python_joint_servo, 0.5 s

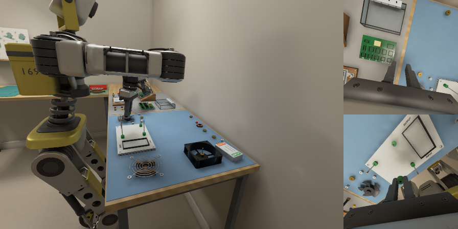R joints 88 13 -98 124 -91 78 139, 231 16 127, -13 6 -99, -48 -88 1, 15. L joints 108 87 -115 128 -105 72 44, 375 350 153, 29 0 -96, 2 -100 0, 26. Torso joints 430. Base. Camera 190 -723 399, 32 88 -36, 94 -33 5
right.servo_j([1.528, 0.230, -1.716, 2.162, -1.589, 1.360, 2.422])
right.gripper.move(0.015)
left.servo_j([1.885, 1.526, -2.003, 2.228, -1.835, 1.248, 0.762])
left.gripper.move(0.026)
torso.move(0.430)
base.move(0.000, 0.000, 0.000)

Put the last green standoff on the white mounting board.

right.servo_j([1.508, -0.014, -1.697, 2.049, -1.598, 1.364, 2.557])
right.gripper.move(0.000)
